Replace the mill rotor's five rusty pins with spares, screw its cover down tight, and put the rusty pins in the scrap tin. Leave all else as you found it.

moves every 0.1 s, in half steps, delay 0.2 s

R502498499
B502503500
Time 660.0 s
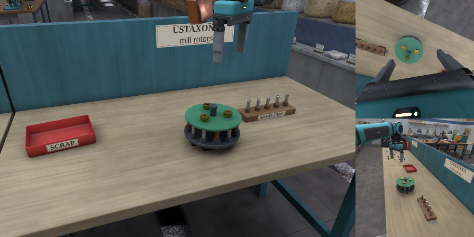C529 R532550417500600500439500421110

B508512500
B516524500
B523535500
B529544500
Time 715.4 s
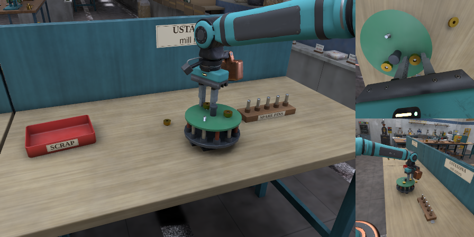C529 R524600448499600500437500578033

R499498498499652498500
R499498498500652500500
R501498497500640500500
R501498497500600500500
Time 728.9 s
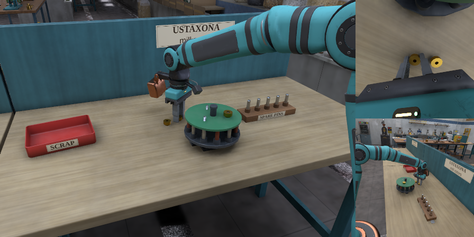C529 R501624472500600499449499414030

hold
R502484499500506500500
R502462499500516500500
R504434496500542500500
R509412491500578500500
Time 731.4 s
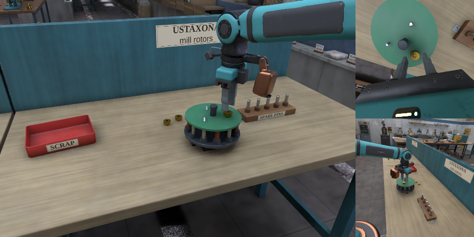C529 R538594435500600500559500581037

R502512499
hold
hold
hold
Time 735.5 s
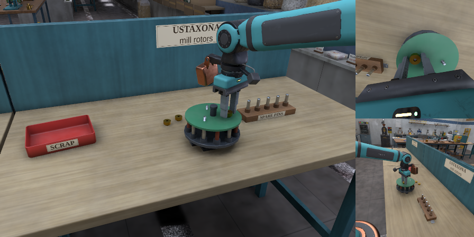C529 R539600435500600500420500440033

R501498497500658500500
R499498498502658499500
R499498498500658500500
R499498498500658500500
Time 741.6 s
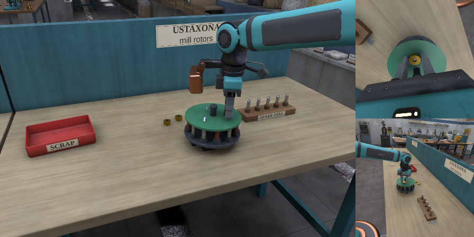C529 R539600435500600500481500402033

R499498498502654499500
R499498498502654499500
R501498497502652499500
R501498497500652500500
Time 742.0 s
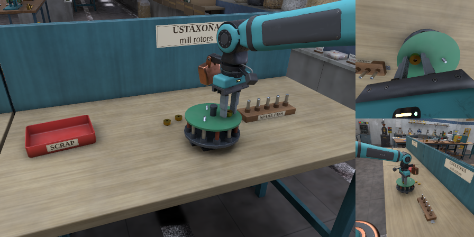C529 R539600435500600500415499447033

R501498497500652500500
R502498499500654500500
R502498499500654500500
R502498499500654500500
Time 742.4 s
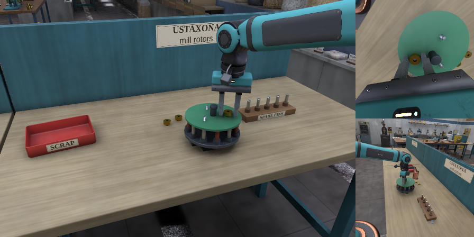C529 R539600435500600500403500525033

R501498497500652500500
R499498498500652500500
R499498498500652500500
R500498500500654500500
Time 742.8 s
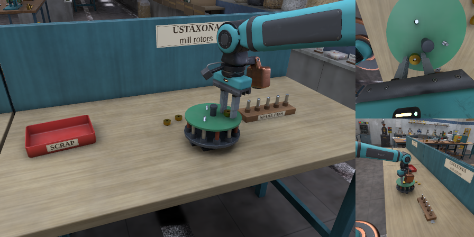C529 R539600435500600500452500588033

R502498499498654501500
R502498499498612501467
R502498499500526500500
R502498499500440500500
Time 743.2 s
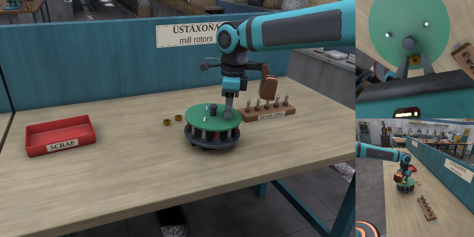C529 R539600435500600500530500595033

R502496499500382500500
R502496499500358500500
R502496499500348500500
R502496499500346500500
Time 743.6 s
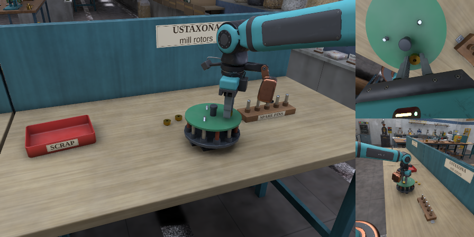C529 R539600435500600500527500596026

R502496499500346500500
R502496499500348500500
R502496499500348500500
R502496499502348499500
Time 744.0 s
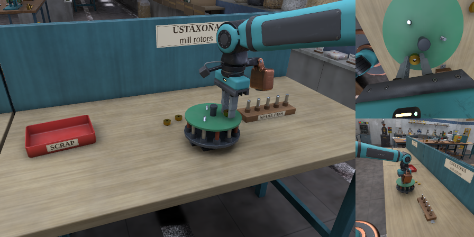C529 R539600435500600500449500586026

R502496499503346501500
R502496499501346502500
R502496499500346500500
R502496499500346500500
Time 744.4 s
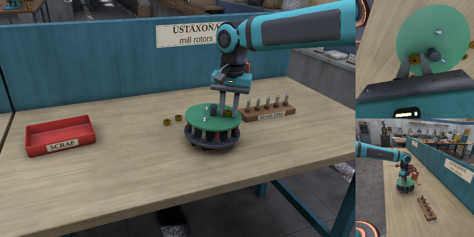C529 R539600435500600500403500523026

R502496499500346500500
R502496499500348500500
R502496499500348500500
R502496499500348500500
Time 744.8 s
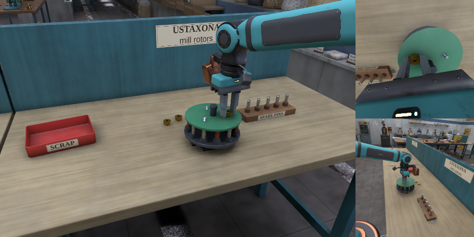C529 R539600435500600500417500445026

R502496499500346500500
R502496499500346500500
R502496499500346500500
R502496499500346500500
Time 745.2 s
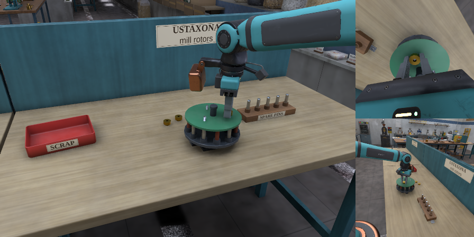C529 R539600435500600500483500402026

R502496499500348500500
R502496499500348500500
R502496499500348500500
R502496499500346500500
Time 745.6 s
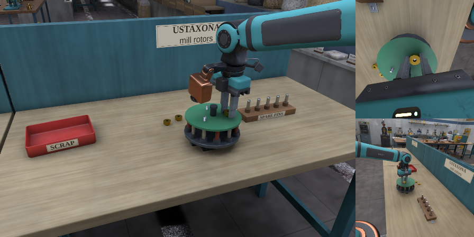C529 R539599435500600500560500420026

R502496499500346500500
R502496499500352500510
R502496499500420500507
R502498499500508500500
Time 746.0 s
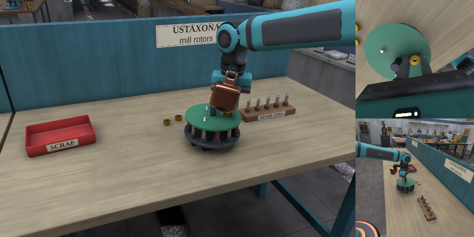C529 R539599435500600500599500489026

R502500499500588500500
R501500497500632500500
R501498497500648500500
R501498497500652500500
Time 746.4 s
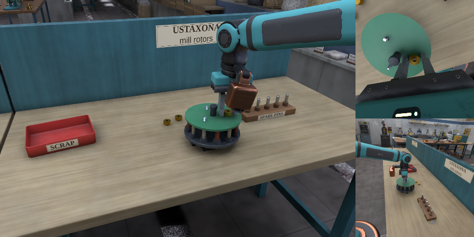C529 R539599435500600500600500509033

R502498499500654500500
R502498499500654500500
R502498499501654502500
R501498497501652502500
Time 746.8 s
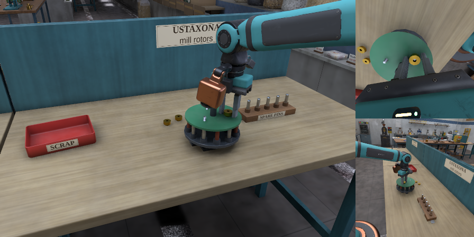C529 R539599435500600500576500435033

R501498497501652502500
R501498497500652500500
R502498499500654500500
R502498499500654500500
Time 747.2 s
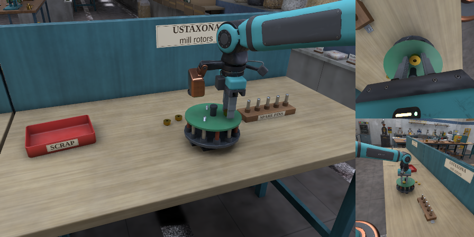C529 R539599435500600500505500400033

R501498497500654500500
R501498497500652500500
R499498498500652500500
R499498498500652500500
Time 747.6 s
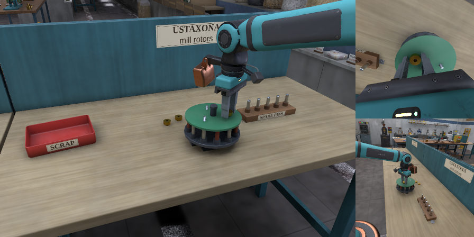C529 R539600435500600500431500428033

R500498500500654500500
R502498499500654500500
R502498499499654498500
R501498497499652498500
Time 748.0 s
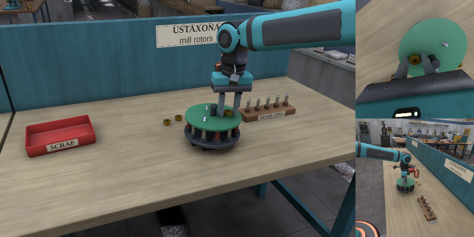C529 R539600435499600500400499500033

R501498497499652498500
R501498497500652500500
R501498497500654500500
R502498499500654500500
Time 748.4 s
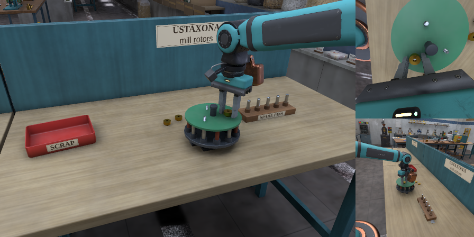C529 R539600435500600500432500573033

R500498500500654500500
R500498500500652500500
R499498498500640500500
R501498497500598500500
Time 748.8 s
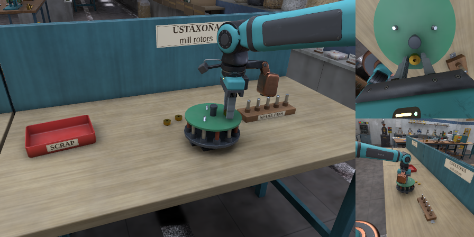C529 R539600435500600500506500600033

R501498497498556501500
hold
hold
hold
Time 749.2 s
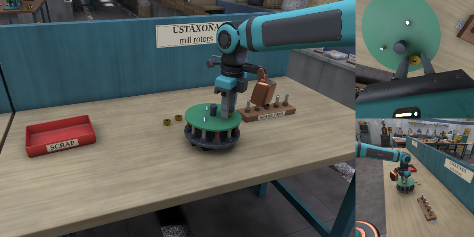C529 R539600435500600500563500578033

hold
R502498499502454499467
R502496499502408499500
R502496499502368499500
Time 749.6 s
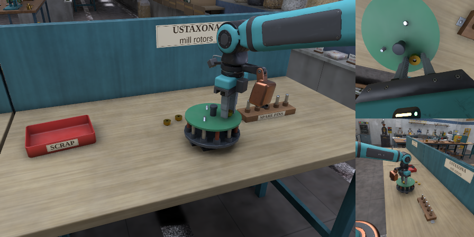C529 R539600435499600500565501576033

R502496499500354500500
R502496499500350500500
R502496499502348499500
R502496499502346499500
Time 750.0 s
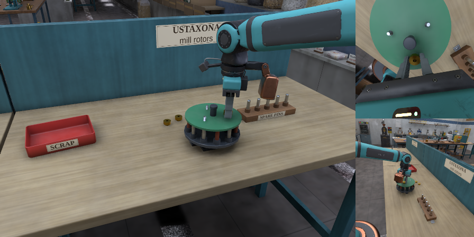C529 R539600435500600500506500600027

R502496499502346499500
R502496499500346500500
R502496499501346502500
R502496499501348502500
